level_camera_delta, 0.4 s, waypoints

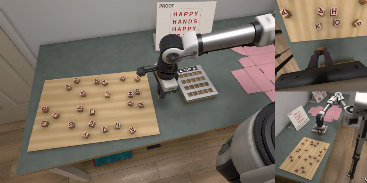R 92 525 350, -2 100 -1, -27 0 96, 19. Base. Camera 612, 0 83 56, 100 0 0

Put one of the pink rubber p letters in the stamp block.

R643502563501503499482
